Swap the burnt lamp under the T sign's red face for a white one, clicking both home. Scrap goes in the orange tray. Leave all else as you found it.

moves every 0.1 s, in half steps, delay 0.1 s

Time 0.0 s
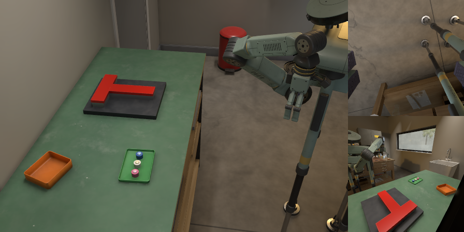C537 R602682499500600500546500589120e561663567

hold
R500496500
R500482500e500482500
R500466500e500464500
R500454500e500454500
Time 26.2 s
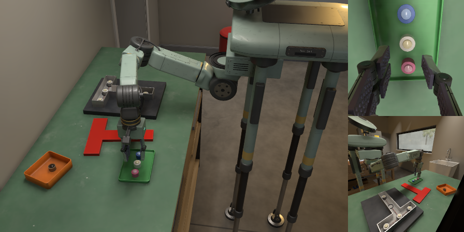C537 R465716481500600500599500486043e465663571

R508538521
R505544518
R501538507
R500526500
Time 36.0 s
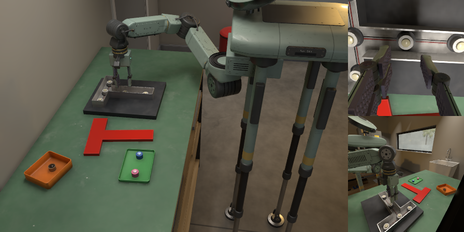C537 R443709586500600500600500496043e512668640

R496500459500462500500
R496500459500462500504
R498500460500462500500
R498500460500464500505
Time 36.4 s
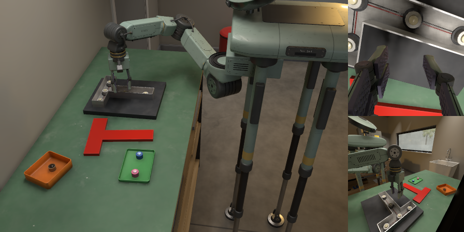C537 R443709577500600500597500524050e506669637

R497502457500462500500
R496502459500462500505
R498500460500462500500e482482481
R498500460500462500505e486470478
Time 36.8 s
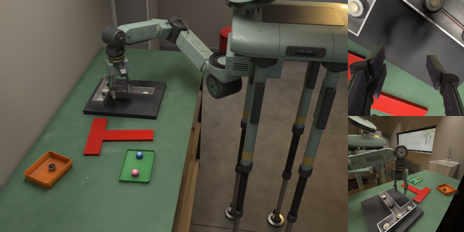C537 R442709568500600500587500550058e500669634

R499500458500462500500
R496500459500464500505
R496500459500464500500
R496500459500462500504
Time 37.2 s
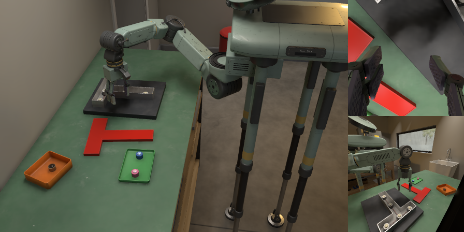C537 R442709559500600500569499572067e494667629

R498500460500462500500
R498500460498462499504
R496500459498462499500
R496500459499464502505
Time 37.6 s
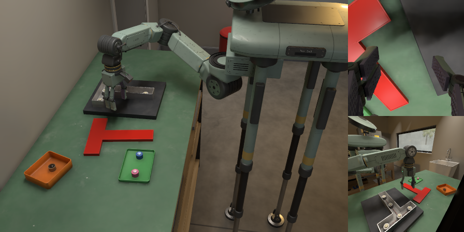C537 R441709551501600500546500589074e488669624

R498500460499464502500
R498502460500462500505
R497506462500462500500
R498510460500464500500e481494474
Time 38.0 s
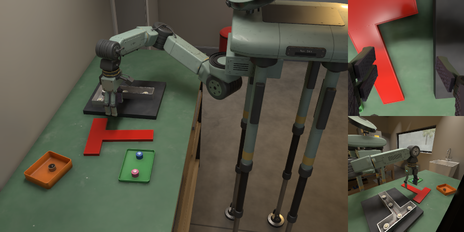C537 R441709542500600500519500598082e482671618

R496518450500472500500e478490466
R496526439500482500500
R497534442500490500500
R498536455
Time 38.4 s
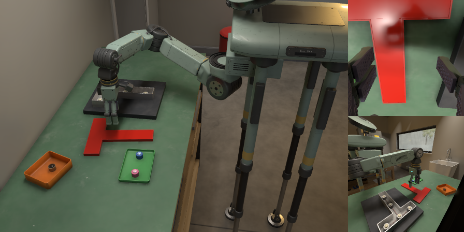C537 R440714530501600501500499600082e476670610

R498522475
hold
hold
hold
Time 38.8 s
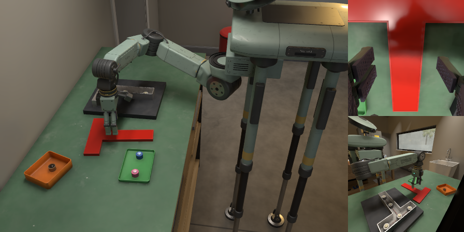C537 R440718526500600501500499600082e475671607

hold
R489514500499500502496
R480530500499500502492
R480540500
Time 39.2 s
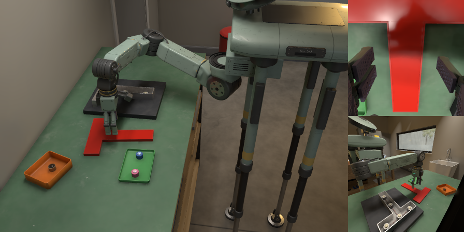C537 R438720526500600500500500600082e474673607

R487542499500500500490
R494538499
R498534499
R499520502
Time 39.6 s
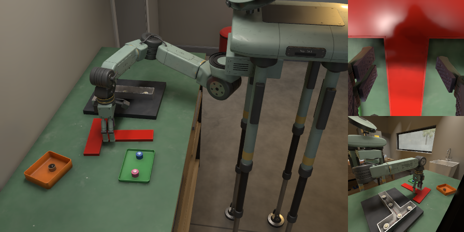C537 R436728526500600500500500600075e473677607

hold
R500500500
R501500498500500500472
hold
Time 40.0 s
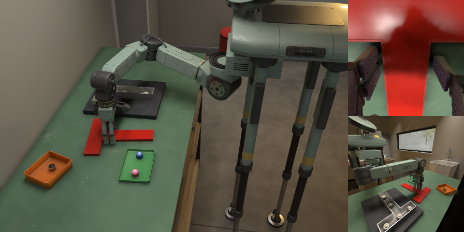C537 R436730526500600500500500600072e473678608

R500500500
hold
hold
hold
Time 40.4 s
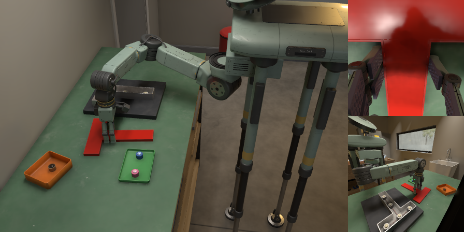C537 R436730526500600500500500600058e473678608

hold
hold
hold
hold
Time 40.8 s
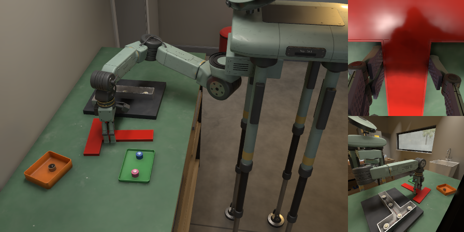C537 R436730526500600500500500600058e473678608

R500474500
R500446500
R500422504
R500414511
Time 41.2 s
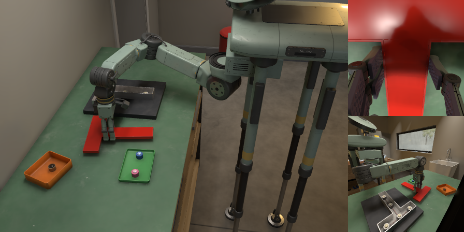C537 R436722526500600500500500600058e474673607

R494426539500502500500
R489450569500506500500
R486476590501508498500
R485492596501508498500
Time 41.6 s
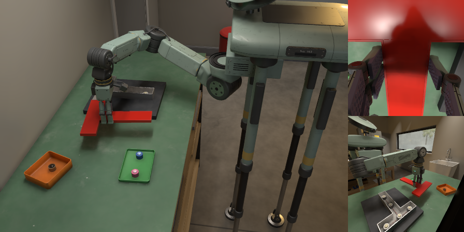C537 R434709536499600500502500600058e480669614

R486500601500506500500
R486500599500506500500e555482553
R486500599502508501500e556478547
R486498599502508501500e547492541
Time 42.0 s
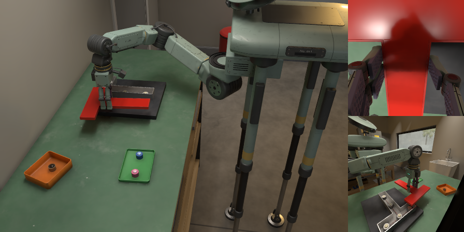C537 R431708558500600500508500600058e491667626

R486500595500506500500e539504535
R486500590500506500500
R489500574500506500500
R493500556
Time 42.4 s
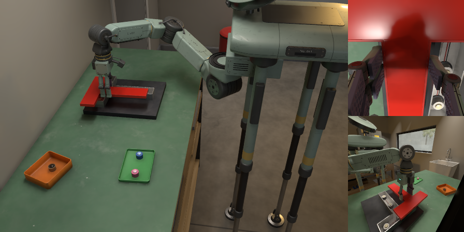C537 R428708578500600499512501599058e498669633

R496500529503502499500
R499498508
R500498500
hold
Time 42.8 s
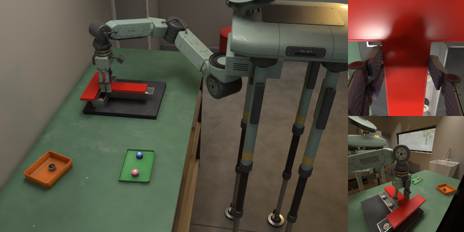C537 R427708583500600500514500599058e499669633

hold
hold
R517512521
R532524541500500496500
R532524545499500493500e538500523
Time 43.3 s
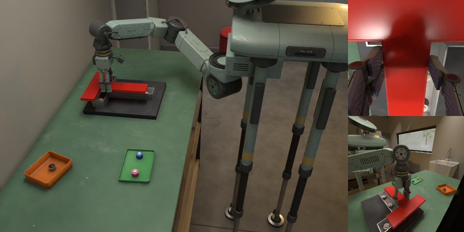C537 R430710586501600501514499599058e503671637

R521516531501500494500e527476508
R513512519e518480504
R506508507501500498500
R501508503
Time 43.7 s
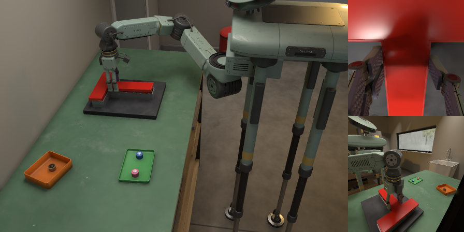C537 R434714592504600501514499599058e508668638

R500504500
R505500502
R509500504
R507502503499500502500
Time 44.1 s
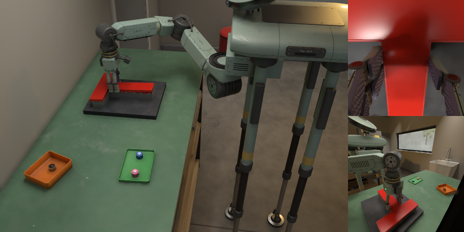C537 R435715593505600501514499599058e508669639

R504504502498500504500
R502504501500500504500
R502506501500500504500
R502506501498500504500
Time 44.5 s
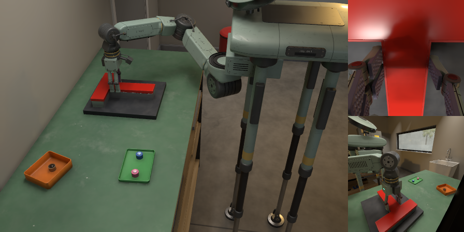C537 R435716593501600500514499599058e510669640

R500506500499500502500
R501506498
hold
hold
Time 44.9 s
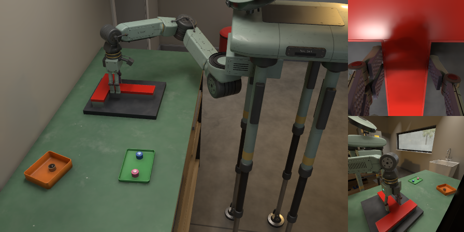C537 R435717593500600500514500599058e511670641

R500500500
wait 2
R500512500
R500522500
R500528500
